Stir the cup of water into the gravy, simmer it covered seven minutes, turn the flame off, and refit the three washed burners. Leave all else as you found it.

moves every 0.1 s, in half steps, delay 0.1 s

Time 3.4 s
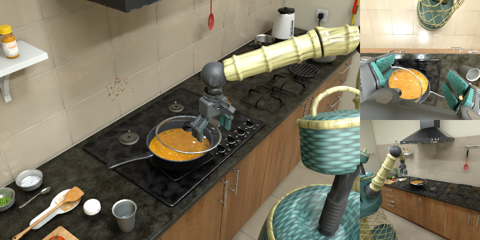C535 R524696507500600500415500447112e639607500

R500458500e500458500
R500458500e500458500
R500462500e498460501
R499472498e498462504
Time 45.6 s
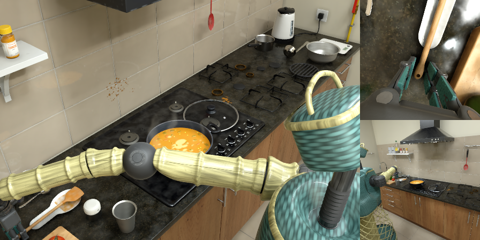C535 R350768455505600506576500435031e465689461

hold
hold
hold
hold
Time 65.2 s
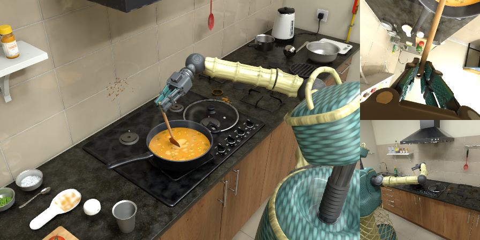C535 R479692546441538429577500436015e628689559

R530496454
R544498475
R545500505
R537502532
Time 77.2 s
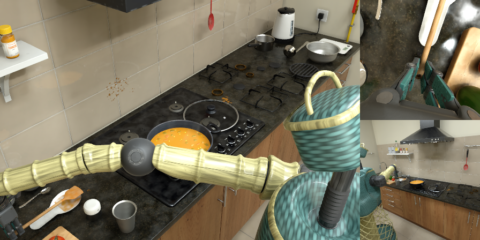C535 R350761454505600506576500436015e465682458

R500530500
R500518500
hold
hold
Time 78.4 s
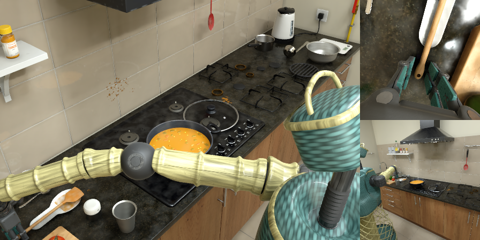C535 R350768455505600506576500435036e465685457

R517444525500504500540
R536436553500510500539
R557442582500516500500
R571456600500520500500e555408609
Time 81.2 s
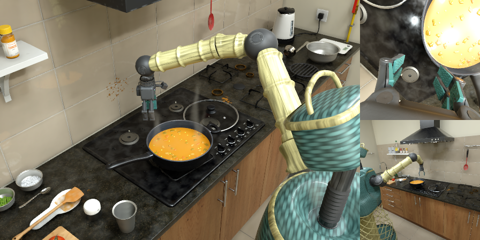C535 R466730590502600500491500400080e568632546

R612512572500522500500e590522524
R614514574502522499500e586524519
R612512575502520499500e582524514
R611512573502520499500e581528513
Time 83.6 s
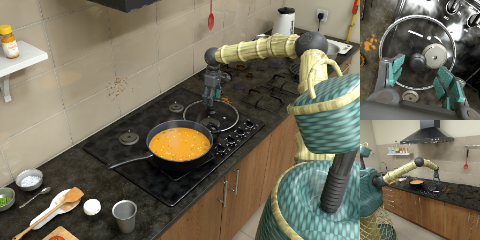C535 R537744636500600500448500414080e613636549

R496502501
R495506504
R495506504
hold
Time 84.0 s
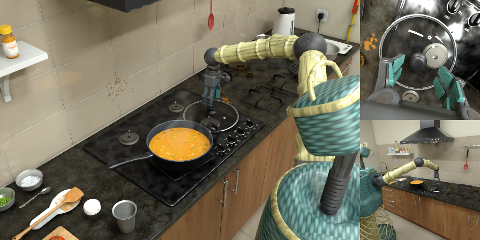C535 R536744637500600500449500414080e613638549

R497502500
hold
hold
hold
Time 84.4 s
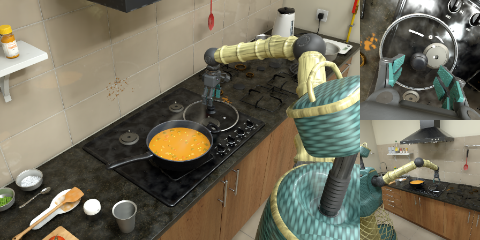C535 R536745637500600500449500414080e612639550

hold
hold
hold
hold
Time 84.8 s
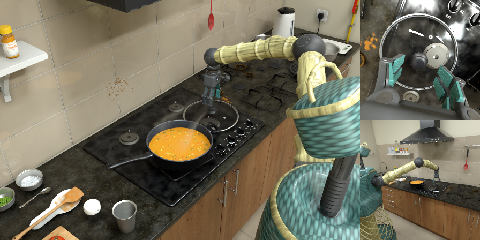C535 R536745637500600500449500414080e612639550

hold
hold
hold
hold
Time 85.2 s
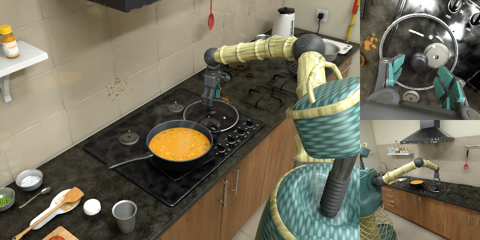C535 R536745637500600500449500414080e612640550

hold
R496500495
hold
R498502497500500500495
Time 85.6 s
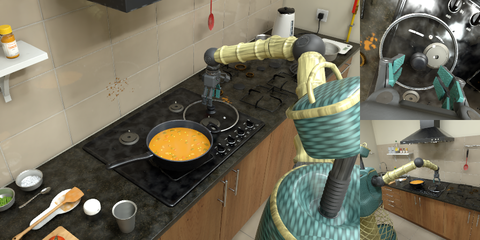C535 R536745637500600500449500414080e612640550

R497514500
R498528501
R500542503
R500546503498500501500
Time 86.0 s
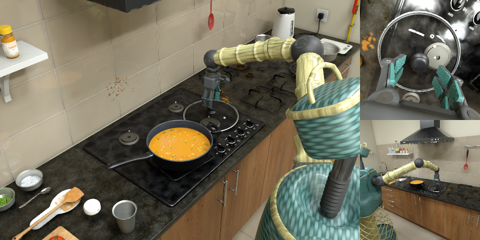C535 R536749638500600500448500414075e611641551

R498542501e493566526
R499532498e496560524
R499518496
R499506496
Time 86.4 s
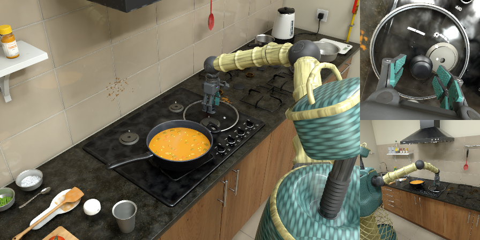C535 R536757639500600499448499414075e610647554

hold
R495496494503500500460
R494496492503500500460
R495496491500500500460
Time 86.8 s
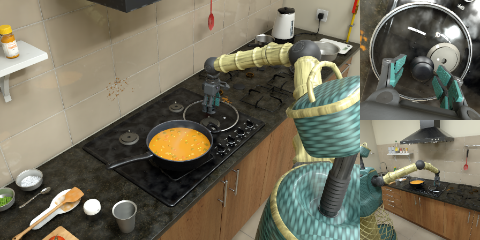C535 R537758639499600500448500415069e611646554

R497498492500500500460
R497498492500498500490
R495498494500498500490
R495498494500500500490
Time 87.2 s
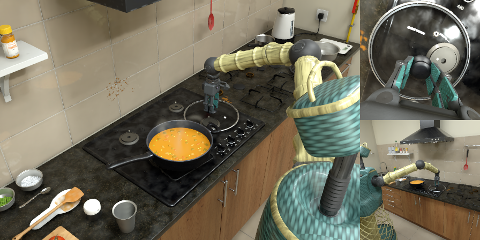C535 R537757639500600500448500414042e611646553

hold
hold
hold
hold
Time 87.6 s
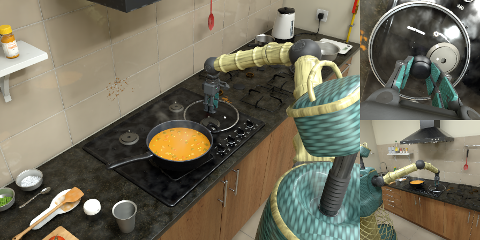C535 R536757639500600500448500415042e611645553

R496480495
R496458495
R495424494
R495396491e501510504
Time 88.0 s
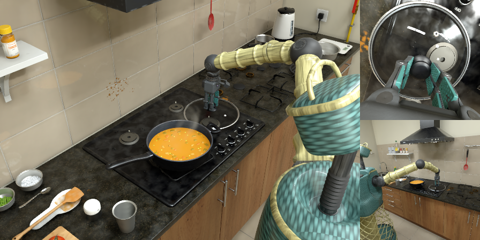C535 R537753639499600499448499415042e611644552

R493378488e489492499
R488378481e460468491
R474390460e435450482
R460410432e424450478
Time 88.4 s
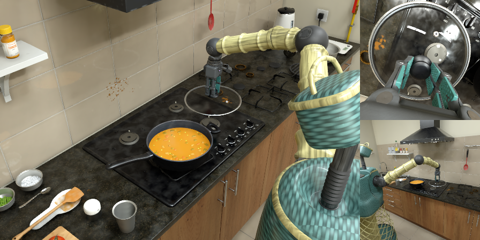C535 R538732639499600499447498415042e611629545

R446440405e417460481
R435466388e424482494
R433482385e450512514
R435486391
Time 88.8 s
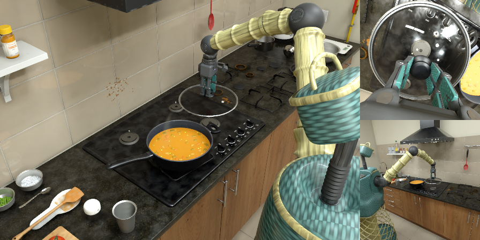C535 R529724621499600500447500415042e596604528

R437490397
R439496403
R442502410e492536539
R447504417
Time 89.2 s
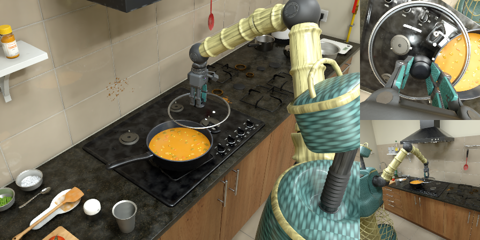C535 R516721597500600501448501415042e588595518

R454506422
R459510425
R461512431e484502502
R465514436
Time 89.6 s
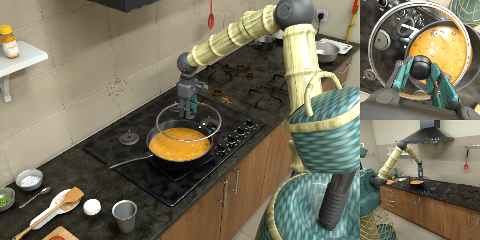C535 R504720574500600502448502414042e582593515

R470514439
R468502433
R469494435
R476494447
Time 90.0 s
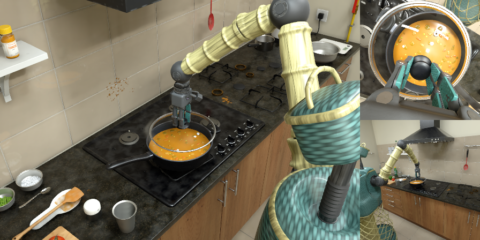C535 R497724563499600500448499415042e577590510

R485494468
hold
R504498505
hold
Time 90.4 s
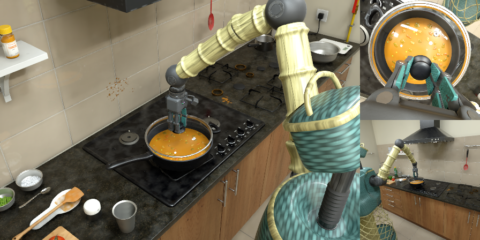C535 R494723555500600501448501414042e573589508

R509502511
hold
hold
R495490487
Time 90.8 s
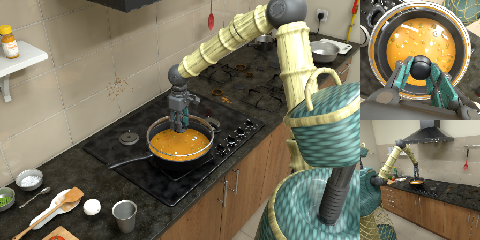C535 R496725559499600500448499415042e574589509

R495492491
hold
hold
R505500506
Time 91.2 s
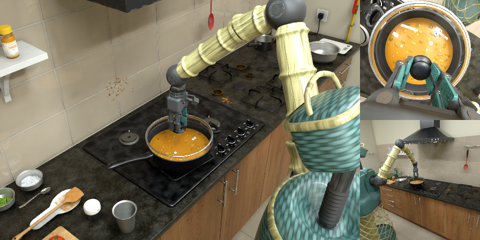C535 R495724557500600500448500414042e574589509

R503494500
R503492498
R505492496
R504494499
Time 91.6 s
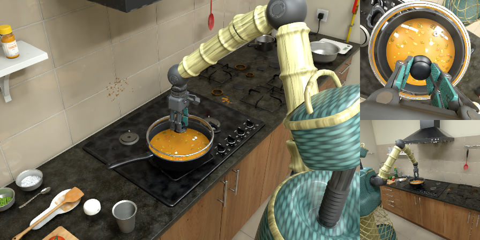C535 R496724558499600500448500414042e575590509

hold
R501496502
hold
hold
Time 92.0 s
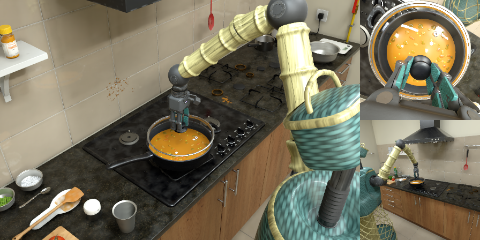C535 R496725558499600500448500414042e575590509

hold
hold
hold
hold
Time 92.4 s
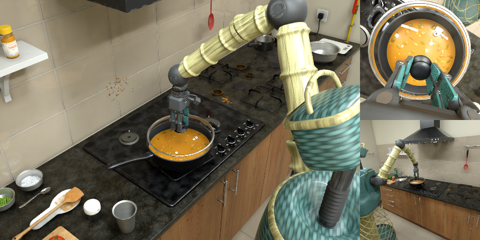C535 R496725558499600500448500414042e575590509

hold
hold
R500494497
hold
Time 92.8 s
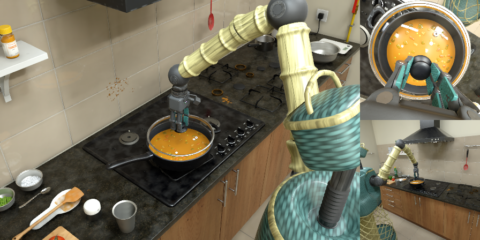C535 R496725558499600500448500414042e575590509

hold
hold
hold
hold
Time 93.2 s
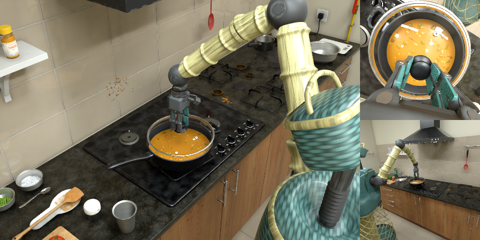C535 R496725558499600500448500414042e575590509

hold
R499492496
R497490492
R498490491
